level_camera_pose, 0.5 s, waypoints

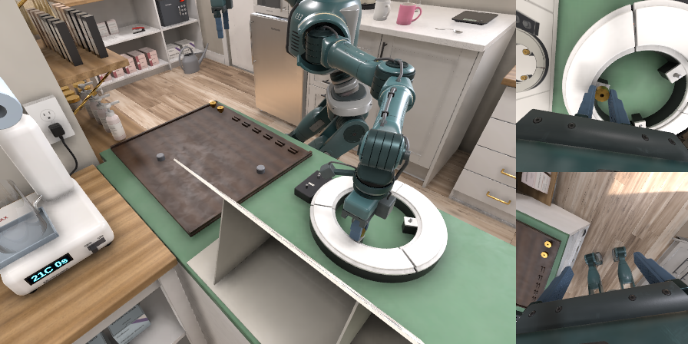R -154 325 1252, 0 100 0, 11 0 99, 110. L 188 508 392, 0 100 0, 67 1 74, 24. Base. Camera 559, -3 65 76, 100 5 0
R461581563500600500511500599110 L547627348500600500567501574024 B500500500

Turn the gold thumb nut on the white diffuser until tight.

L547627348500600500569501572036
